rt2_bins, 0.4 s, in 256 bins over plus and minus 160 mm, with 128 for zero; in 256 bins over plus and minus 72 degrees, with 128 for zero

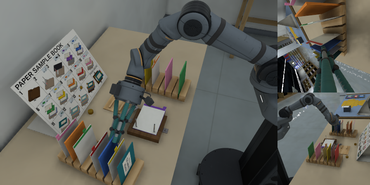R 659 277 144, 21 76 -61, 26 -65 -71, 10. Base. Camera 514 709 832, 9 -69 -72, -99 -13 0

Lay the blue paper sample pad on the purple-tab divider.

0 128 128 134 128 128 128 255 128 128 128
